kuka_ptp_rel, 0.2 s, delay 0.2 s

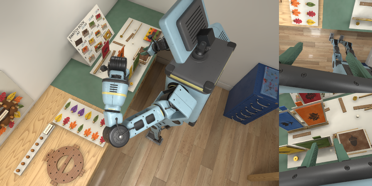R joints 46 35 -57 137 17 -99 -120, 399 -126 1006, 66 10 -74, 15 -99 0, 40. L joints 124 71 -81 128 118 -110 62, 283 320 1229, 0 0 -100, 0 -100 0, 110. Torso joints 514. Base. Camera -29 696 2120, 21 -41 -89, -83 -55 6

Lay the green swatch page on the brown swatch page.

R: PTP_REL {A1 0.27, A2 -0.50, A3 -0.17, A4 -0.02, A5 -0.06, A6 -0.54, A7 0.08}
L: PTP_REL {A1 -0.01, A2 0.16, A3 0.01, A4 0.03, A5 -0.02, A6 -0.02, A7 -0.12}
